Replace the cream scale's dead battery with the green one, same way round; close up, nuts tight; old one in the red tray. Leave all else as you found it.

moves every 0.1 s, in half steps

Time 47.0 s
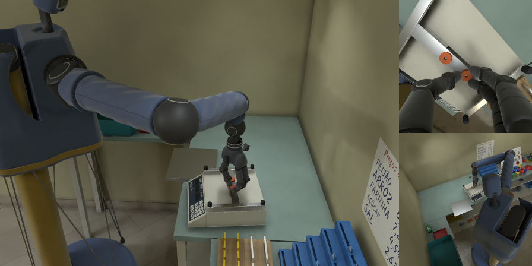C530 R533734550500600500571500429014t500480677i515516678m485517678e485613460

Rt500505498i500497499m500499500
Rt500506498i500496499m500497500
Rt500507497i500495498m500497499
Rt500504498i500497499m500498499
R497498501498504499500t500501500i500499500m500500499
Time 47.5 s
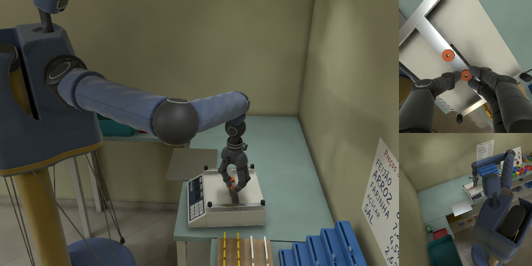C530 R533734550500600501576500434013t500480677i515516678m485516678e484613460

R497498501498506499500t500499500i500502500m500502500
R497494501500508500500t500497500i500503500m500503500
R497492501500522500500t500496500i500505500m500505500
R499494502500556500500
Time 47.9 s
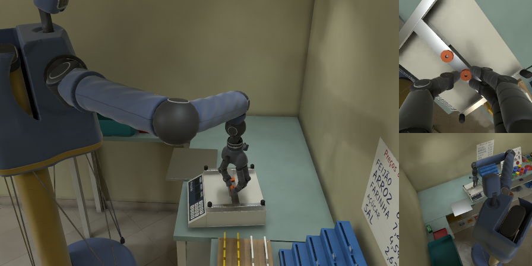C530 R533734549500600500569500428019t500477677i515519678m485519677e485613460

R499496502500584500500i500504500e499500497
R499496502500596500500m500502501
R499496502501596498500
R497498501501596498500e497506497
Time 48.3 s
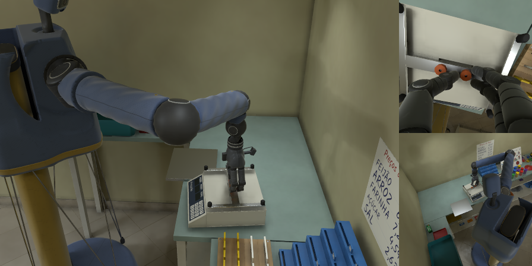C530 R534734550500600500512500401025t500475677i515522678m485522678e485614460

R497498501502598501500
R499496502502596501500
R500496500500596500500e499506497
R498496499500596500500
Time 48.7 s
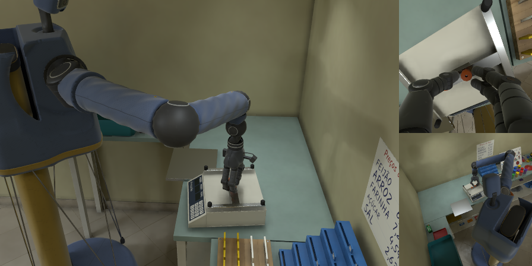C530 R534734550500600500444500417025t500475677i515523678m485523678e485614460

R498496499500596500500
R498498499500598500500e500504500
R498496499500596500500
R498496499500596500500
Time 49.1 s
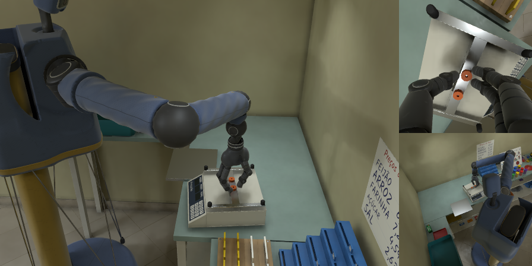C530 R534734549500600500404500473025t500475677i515523678m485523678e484615459

R498496499500596500500e496506494
R496498500502596501500
R496498500502598501500e498504499
R496498498500598500500
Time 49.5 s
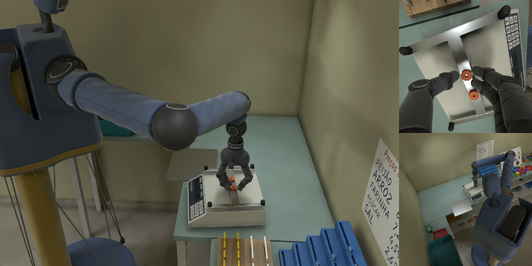C530 R534734549500600500410500543025t500475677i515523678m485523678e484616459

R497496501500596500500
R496496500500594500500e497506497
R496496500500596500500
R496496500500596500500
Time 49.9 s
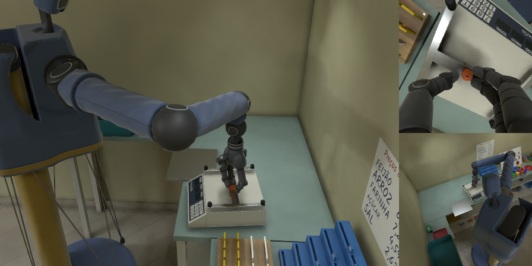C530 R534734549500600500459500591025t500475677i515523678m485523678e484617459

R497496503502596501500e497502497
R495498502502596501500
R495496502500596500500
R496498500500598500500e500504500
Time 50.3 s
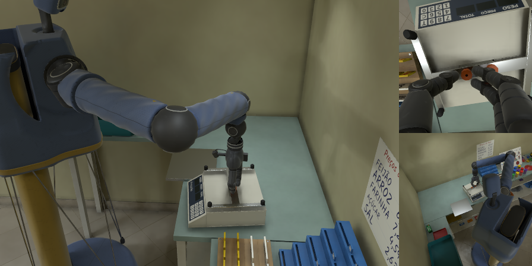C530 R533734549500600500529500596025t500475677i515523678m485523678e484618458

R497496501500596500500
R497496503500596500500
R495498502502596501500
R497498503502596501500e497504497
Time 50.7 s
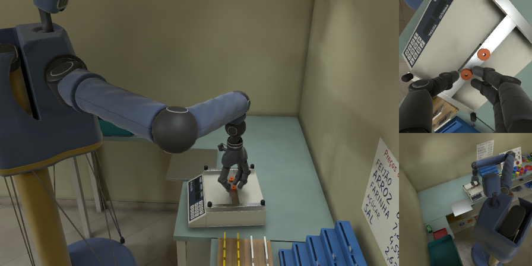C530 R533734549500600500584500554025t500475677i515523678m485523678e484619458

R497500503500596500500
R497500503500588500500
R497500501500552500500
R497498501
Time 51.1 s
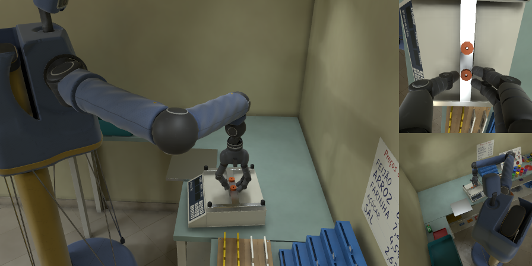C530 R533734549500600500600500499025t500475677i515523678m485523678e484619458

hold
hold
R497496501501498498500t500506500i500496501m500495500
R497496503501496498500
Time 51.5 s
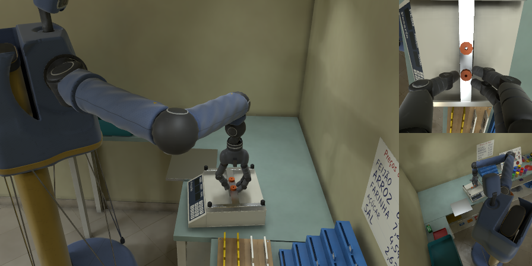C530 R533734549500600500600500499023t500476677i515522678m485522678e484619458

R497496503500494500500i500495500m500495500
R497498501500490500500t500502499i500499499m500499499
R499498502500488500500t500502499i500498499m500499499
R497496501500486500500t500503499i500499500m500499500e498494499
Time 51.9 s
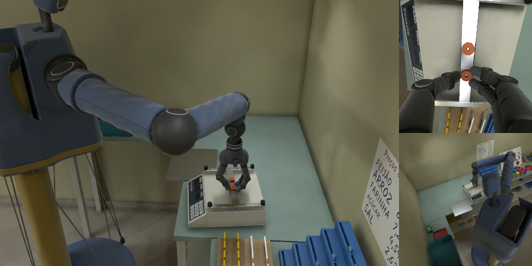C530 R533734549500600500600500505016t500479677i515518678m485518678e484619458

R498496499498480499500t500505499i500498500m500498500
R498496499498468499500t500509497i500495498m500495498
R498496499500444500500t500513495i500492497m500492497
R500498500500420500500t500511495
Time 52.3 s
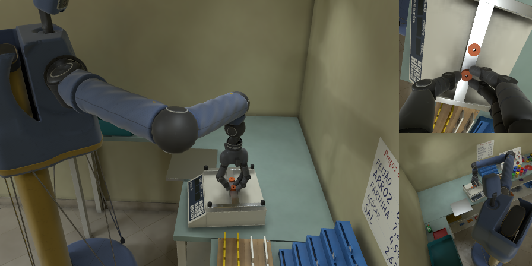C530 R533734549500600500595500531013t500481677i515517678m485516677e484619458

R500496500498406499500t500510496i500494498m500494498e502500501
R500496500498404499500m500495499
R500498500500402500500i500493498e497494497
R500496500501402498500
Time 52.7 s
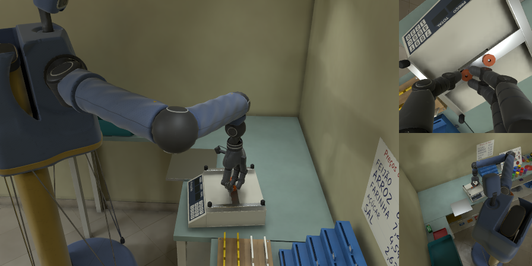C530 R533734549500600500554500584013t500481676i515517678m485516677e484618458

R499496502499404497500
R499498502498404499500e502498501
R501498503498404499500t500508497i500495498m500496498
R501498503498404499500
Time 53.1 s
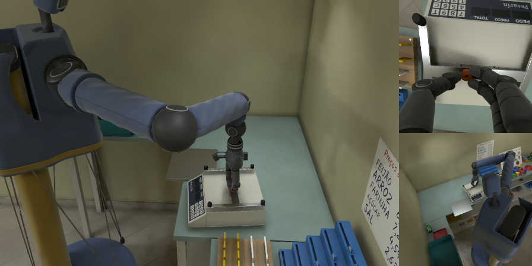C530 R534734549500600500486500599012t500481676i515516678m485516677e484617459

R499498502498404499500t500507497m500497499e503496503
R499496502500404500500t500508497
R499498502500404500500t500509497i500493498m500495499
R499498502498404499500t500510496m500494498e499498497
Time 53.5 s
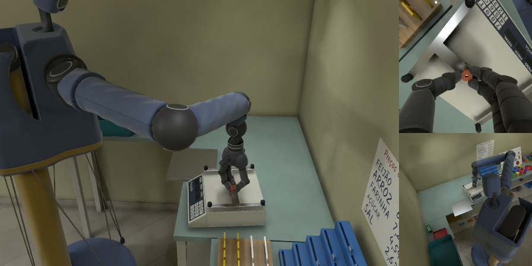C530 R534734549500600501425500566013t500481676i515517678m485516677e484617459

R498498504498404499500i500493497
R497498503498402499500t500509497
R497498503498400499500e499498497
R497498503500400500500
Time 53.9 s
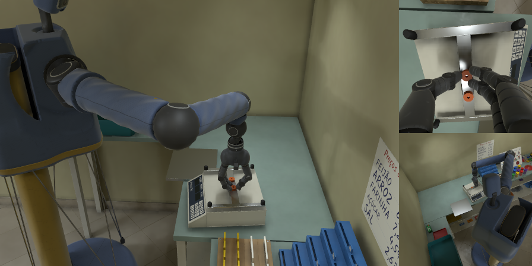C530 R534734549500600500400500501012t500481676i515517677m485516677e485616460

R497498503500400500500e501496503
R497498503498400499500
R497498503499400497500
R497498501500398500500e500498500
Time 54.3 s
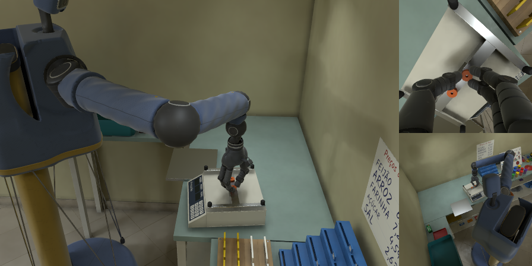C530 R534734550500600500426500433012t500482676i515517677m485516677e485615460

R496498500500400500500
R496498500498400499500
R496498500499402497500e499498502
R496498500500402500500t500508497i500494498m500495499
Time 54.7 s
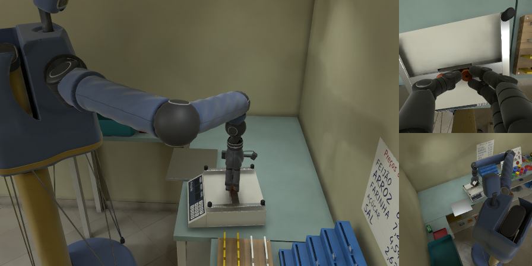C530 R534734550500600500489500401012t500481676i515517677m485516677e485614460

R497498501500402500500
R498498499498404499500e500496500
R498498499499406497500
R498498499501422498500m500496499
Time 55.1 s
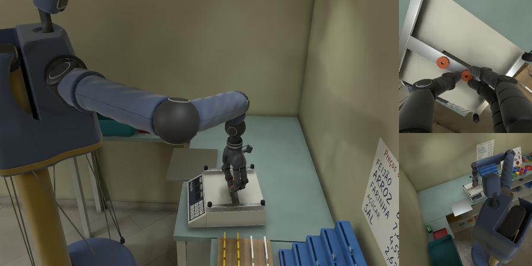C530 R533734550500600500556500417012t500481677i515516677m485516678e485613460

R498498499500458500500
Ri500495499
hold
hold
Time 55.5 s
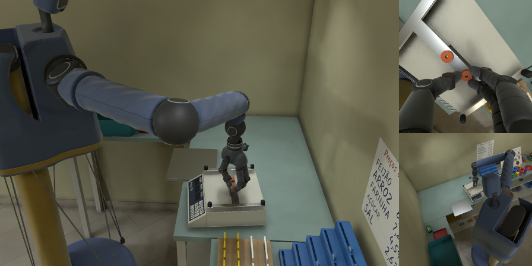C530 R533734550500600500571500430012t500481677i515516678m485516678e485613460

Rt500504498i500497499m500498499
R500498500500504500500t500501500i500500499m500499500
R500496500500508500500t500499500i500501500m500501500
R497492501501516498500t500498500i500503500m500503500
R499494502501548498500t500497499i500504500m500505500e498498499
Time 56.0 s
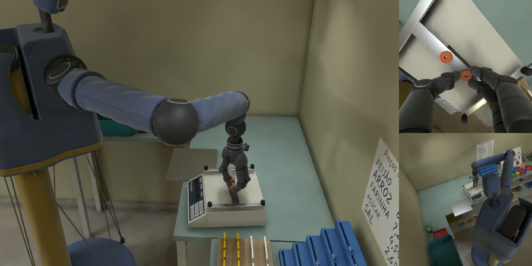C530 R533734550500600500567500426016t500478677i515517677m485517678e484613460

R499496502500580500500i500504500
R499496502500596500500t500498500
R497496501500600500500m500503500
R499496502500600500500i500502500e502506501
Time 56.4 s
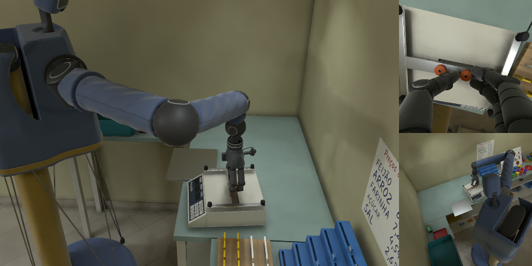C530 R534734550500600500509500400022t500476677i515521677m485521678e485614460

R499496502500600500500
R499496502500598500500i500501501e499502497
R498498499502598501500i500501501
R498496499503598499500e496504498
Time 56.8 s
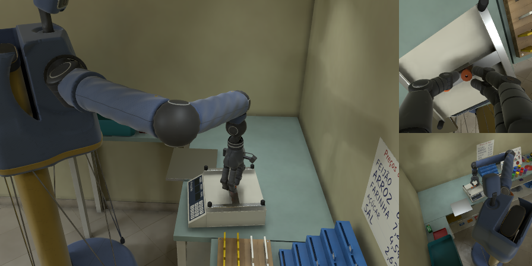C530 R534734550500600500440500420024t500476677i515523678m485522678e485615460

R496498498500598500500
R497496501500600500500
R497498501500600500500
R498496499500598500500e497502497
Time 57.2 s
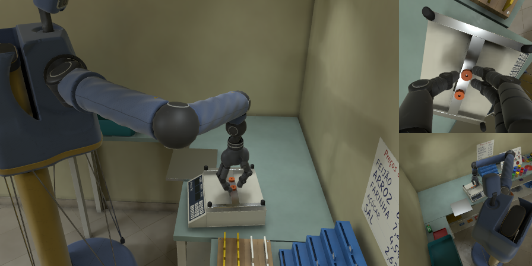C530 R534734550500600500402500480025t500476677i515523678m485522678e484616459

R498496499500598500500
R498496499500598500500
R496496498502598501500e494506493
R496498500502598501500
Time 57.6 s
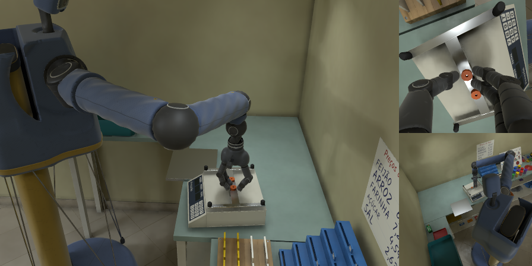C530 R534734549500600500414500550025t500476677i515523678m485522678e484616459

R497496501500598500500
R496498500500600500500e497506497
R496496500500600500500
R496496500500598500500
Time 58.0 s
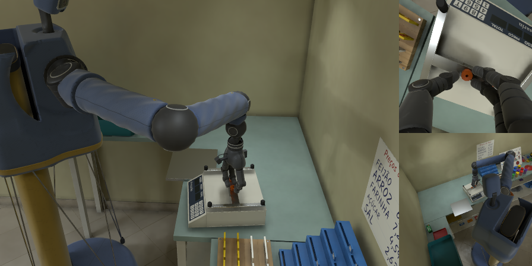C530 R534734549500600500469500595025t500476677i515523678m485522678e484617459

R495496502500598500500e499504497
R495498502502598501500
R497496503502598501500
R496498500500598500500e500502500
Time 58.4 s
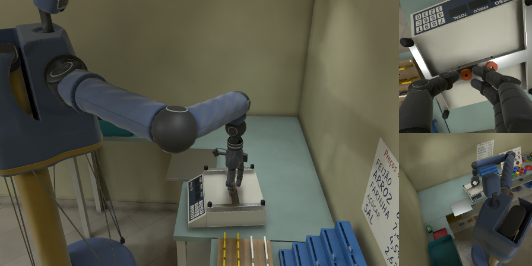C530 R534734549500600500540500592025t500476677i515523678m485522678e484618458

R496496500500600500500
R497496503501600498500
R497498503500598500500e499506497
R497500503502598501500
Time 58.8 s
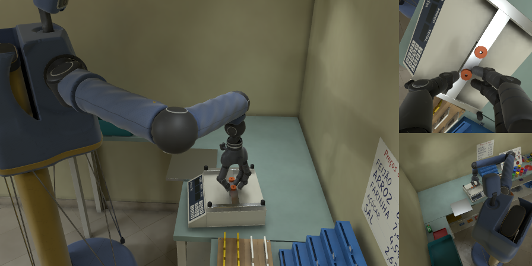C530 R533734549500600500591500542025t500476677i515523678m485522678e484618458

R497502503502590501500e497502497
R497502503500556500500
hold
R497496501
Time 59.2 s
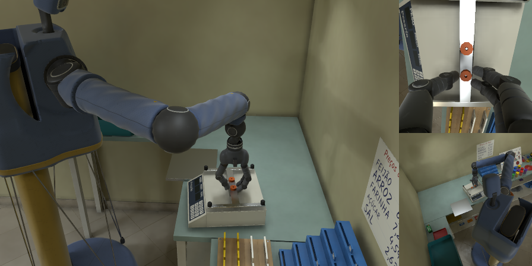C530 R533735549500600500600500500025t500476677i515523678m485522678e484618459

hold
hold
Rt500501500i500499500
Rt500505500i500494500m500496501
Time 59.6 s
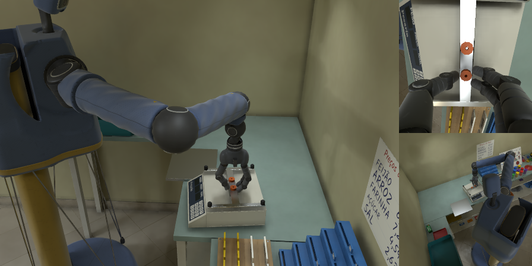C530 R533734549500600500600500501024t500476677i515523678m485522678e484618459

R497496503500496500500
R497496503500492500500t500505500m500496500
R497498501500492500500t500502499i500499499m500499499
R497498501500490500500t500505497i500497498m500498498
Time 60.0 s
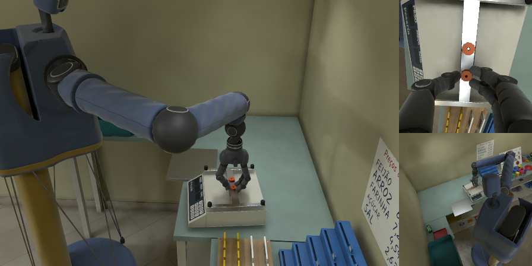C530 R533734549500600500600500506017t500479677i515518678m485519678e484618459

R497496501501486498500t500508497i500495498m500495498
R498496499501480498500t500509496i500494498
R498496499500470500500t500510496i500494498m500495498
R500496500498444499500m500495498
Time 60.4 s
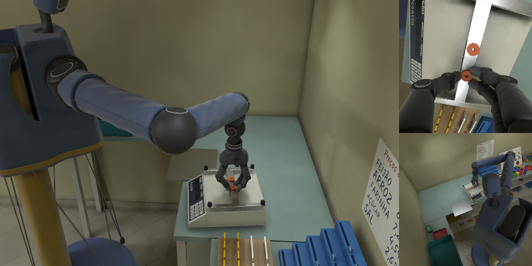C530 R533735549500600500597500525014t500481676i515517677m485517677e483619458

R500496500498420499500t500510496i500493497m500495498e499496497
R500496500498406499500i500493498
R500496500500402500500
R500496500500404500500e497498497
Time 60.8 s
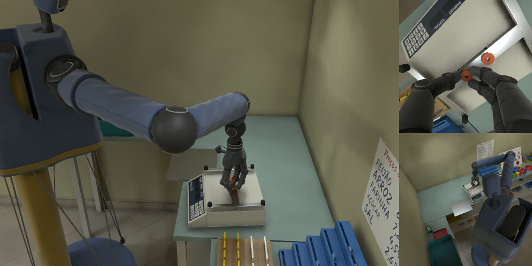C530 R533735549500600500560500580013t500481676i515517677m485516676e484618458

R500496500498404499500
R499496502498404499500
R499496502498404499500e499498497
R499496502500404500500
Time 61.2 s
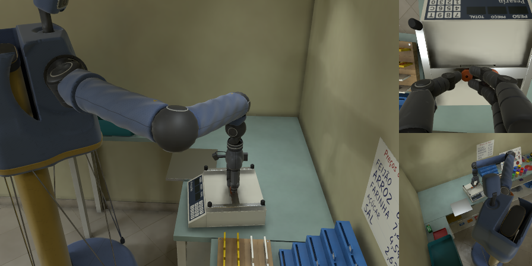C530 R534734549500600500494500600013t500481676i515517678m485516676e484617459

R499496502500404500500
R499496502498404499500e499496497
R499496502499402497500
R498496504499400497500
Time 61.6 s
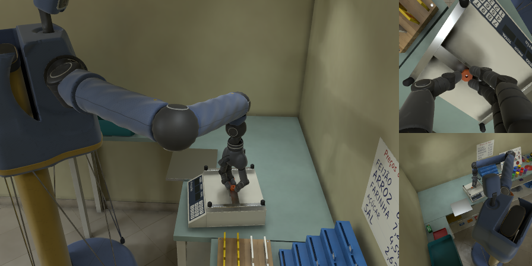C530 R534734549500600500430500571013t500481676i515517677m485517676e484617459

R498496504500400500500e503496503
R498496504498400499500
R498496504498400499500
R497496503498400499500e500498500
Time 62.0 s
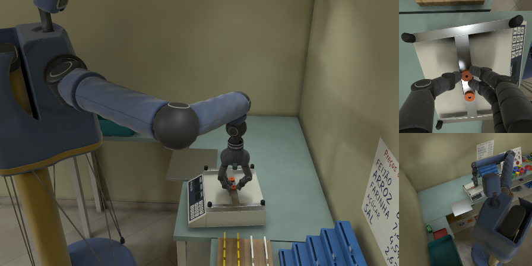C530 R534734549500600500400500505013t500481676i515517678m485516676e485616460

R497496503500400500500
R497496503500402500500e497496497
R497498501500400500500
R497496503499400497500
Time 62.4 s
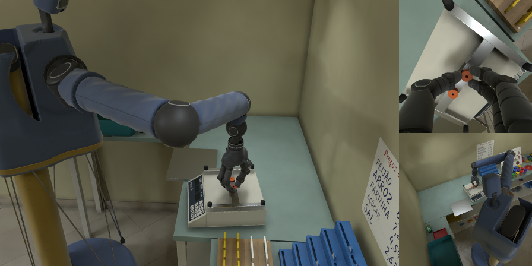C530 R534734550500600500422500438013t500481676i515517678m485517676e485615460

R495496502499400497500e497498497
R496498500500400500500
R497498501500400500500
R496498500498400499500e500498500
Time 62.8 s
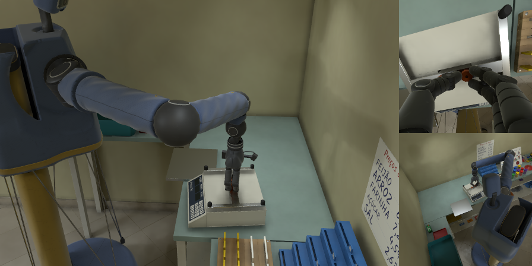C530 R534734550500600500484500401013t500481676i515516677m485516676e485614460

R496496500498402499500
R497496501500400500500e498498499
R496498500500400500500
R496496498501404498500e496498498
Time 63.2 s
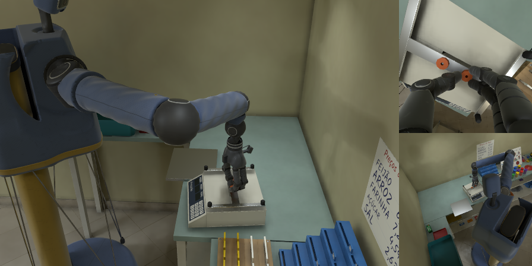C530 R533734550500600500554500416013t500481676i515516677m485516676e485613460

R498498499500434500500
R498498499500472500500
hold
hold
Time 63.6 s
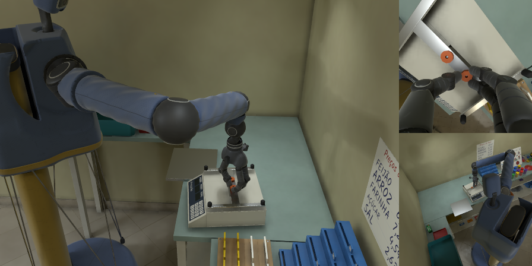C530 R533734550500600501571500429013t500481676i515516677m485516676e485613460

R500498500498504499500t500508498m500496499
R500498500498506499500t500503499i500497499m500498500
R497496501500508500500t500500499i500501500m500501500
R497492501500516500500t500499499i500503500m500502500
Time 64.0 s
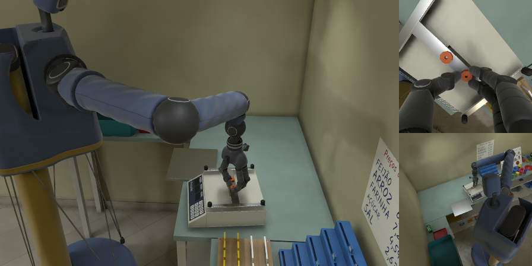C530 R533734550500600500568500426015t500479676i515517678m485517677e485613460

R499492502500548500500t500498500i500503500m500503500
R499494502500580500500
R499498502500596500500t500499500m500501500e499504497
R499498502501596498500i500501500
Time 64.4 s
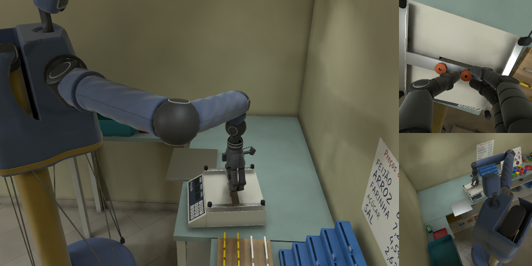C530 R534734550500600500517500401019t500478676i515519678m485519677e485613460

R499496502501596498500
R497496501502598501500e497506497
R498496499502600501500i500502500
R500496500500598500500t500499500i500503500m500502500
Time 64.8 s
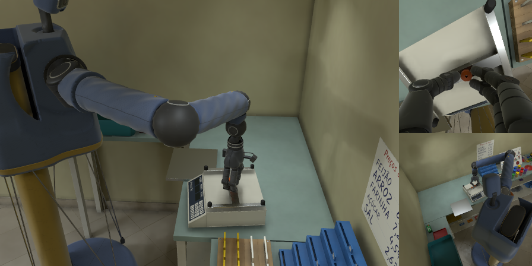C530 R534734550500600501448501415020t500478676i515521678m485520677e484614460

R498498499500598500500t500499501m500502501e500502500
R498498499500596500500m500502501
R497496501500596500500t500499501
R498496499502598501500m500501500
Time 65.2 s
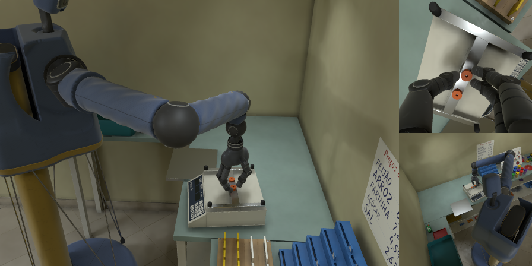C530 R534734550500600500405500470023t500476677i515523678m485522678e485615460

R498496499502598501500m500501500e498504499
R496498498500598500500
R497496501500600500500
R496496500500598500500e496506494
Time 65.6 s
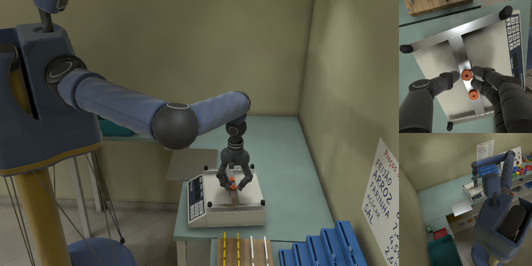C530 R534734549500600500409500541024t500476677i515523678m485522678e484616459

R496496498500598500500
R497496501500598500500
R496498500502598501500e498504499
R496498500502598501500
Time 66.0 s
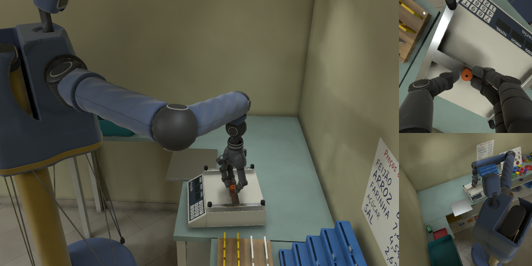C530 R534734549500600500458500591024t500476677i515523678m485522678e484617459

R496496500500598500500
R495496502500598500500e500506500
R495496502502598501500
R497496503502598501500
